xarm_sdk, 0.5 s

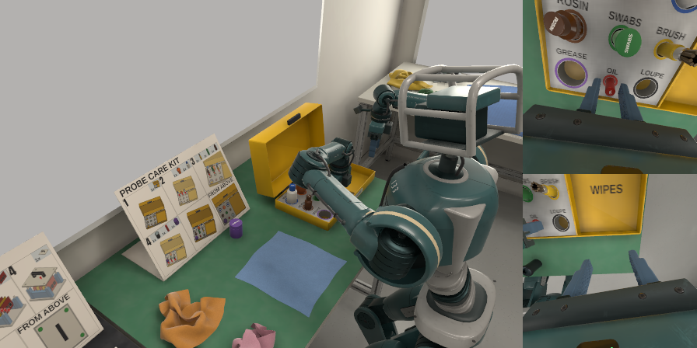R 336 -366 984, 2 -1 -100, 20 -98 1, 61. L 377 -170 858, 0 0 -100, -1 -100 0, 30. Base. Camera -109 932 1753, 49 -67 -56, -81 -59 0
right.set_servo_cartesian([336.0, -365.8, 983.8, 179.3, -0.8, 11.4])
right.set_gripper_position(468)
left.set_servo_cartesian([377.3, -170.1, 857.6, 179.9, -0.3, -0.4])
left.set_gripper_position(235)
base.move(0.0, 0.0, 0.0)

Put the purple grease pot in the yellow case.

right.set_servo_cartesian([336.0, -365.9, 983.7, 179.3, -0.8, 11.4])
left.set_servo_cartesian([377.3, -170.3, 880.2, 179.9, -0.2, -0.4])
